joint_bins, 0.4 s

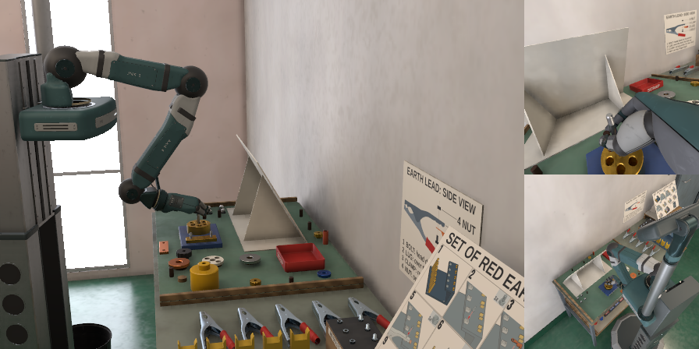R joints -18 93 124 -103 66, 396 145 89, 44 71 -55, 87 -49 5, 0, tips 15 36 124, 16 59 125, 7 44 63. Torso joints 863. Base. Camera 670 -1696 685, -5 97 -25, 100 5 -1

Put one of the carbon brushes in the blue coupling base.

128 130 126 128 128 0 128 128 128 128 128 128 128 128 128 128 128 128 128
